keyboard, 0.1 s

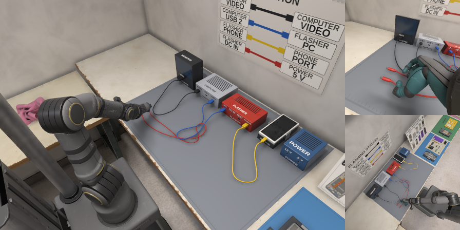R -226 742 783, -33 83 46, 85 4 53, 15, tips 14 20 90, 14 58 91, 6 37 62. Base. Camera 796, -7 70 71, 99 11 0

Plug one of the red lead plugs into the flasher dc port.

> a1 f1
